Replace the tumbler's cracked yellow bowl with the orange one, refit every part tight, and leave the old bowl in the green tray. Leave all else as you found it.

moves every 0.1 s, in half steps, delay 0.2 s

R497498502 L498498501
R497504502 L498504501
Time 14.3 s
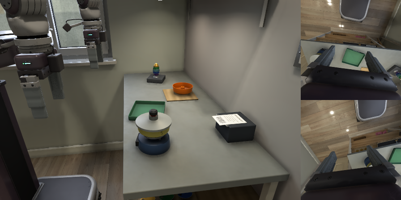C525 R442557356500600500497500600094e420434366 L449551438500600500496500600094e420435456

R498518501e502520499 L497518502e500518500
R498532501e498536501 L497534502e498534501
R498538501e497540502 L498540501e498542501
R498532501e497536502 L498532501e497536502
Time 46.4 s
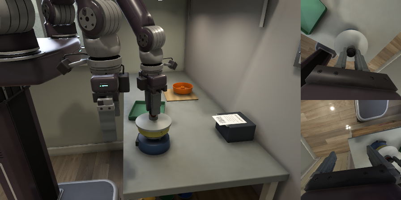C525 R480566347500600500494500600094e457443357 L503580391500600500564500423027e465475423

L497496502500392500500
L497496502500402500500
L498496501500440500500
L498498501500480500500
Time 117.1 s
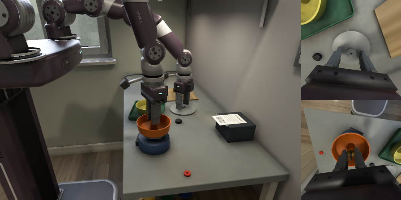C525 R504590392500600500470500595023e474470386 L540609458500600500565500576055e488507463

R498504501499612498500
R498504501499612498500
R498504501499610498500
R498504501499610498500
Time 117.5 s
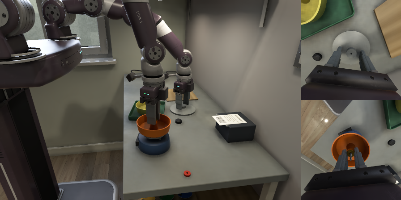C525 R504590392500600500560500580023e474470386 L540609458500600500565500576055e488507463

R498504501499610498500
R498504501499612498500
R498504501499610498500
R498504501499610498500
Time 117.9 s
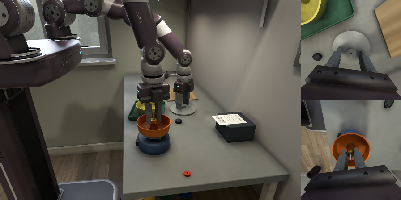C525 R504590392500600500600500509023e474470386 L540609458500600500565500576055e488507463

R498504501499610498500
R498502501498610501500
R498502501498604501500
R498502501499590498500
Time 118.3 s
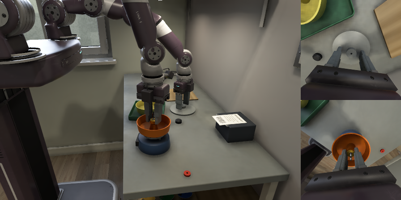C525 R504590392500600500574500433023e474470386 L540609458500600500565500576055e488507463

R498500501499556498500
hold
hold
hold
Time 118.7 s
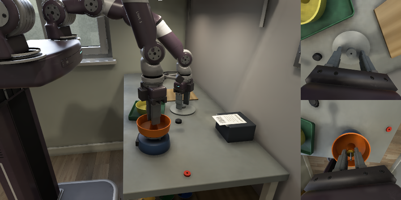C525 R504590392500600500539500408023e474470386 L540609458500600500565500576055e488507463

R498500501498500501513
hold
hold
hold
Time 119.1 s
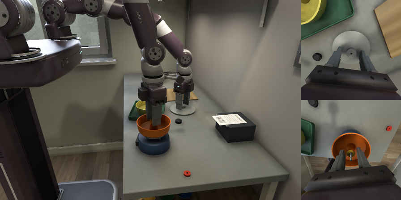C525 R504590392499600500539500408036e475470386 L540609458500600500565500576055e488507463

R497498499501476497500
R497498499502432499500
R497498499500402500500
R500500500500392500500
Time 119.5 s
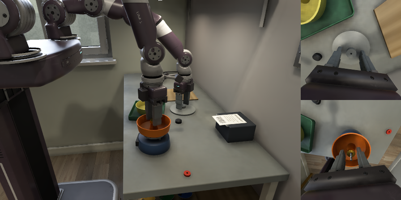C525 R504590392500600500552500415036e474470386 L540609458500600500565500576055e488507463

R500498500500390500500
R497498499500390500500
R497498499500390500500
R497498499500390500500
